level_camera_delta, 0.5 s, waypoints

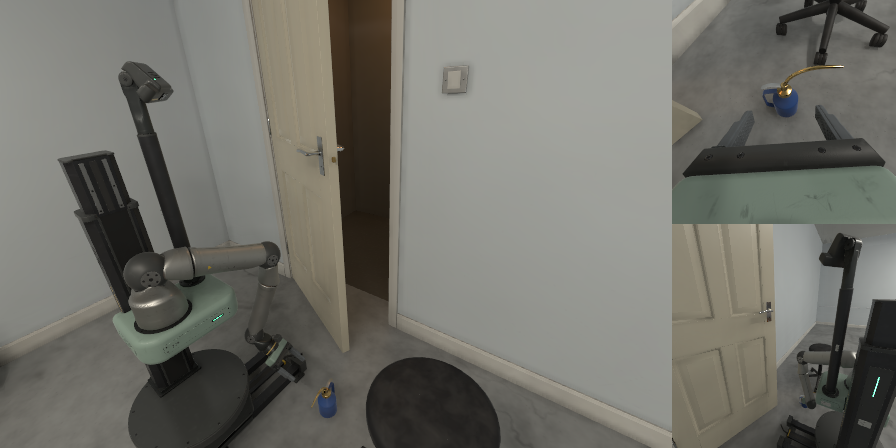R -228 1056 890, 74 63 -24, -31 0 -95, 89. Base. Camera 1269, -3 42 91, 100 6 0

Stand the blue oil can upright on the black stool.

R505567498
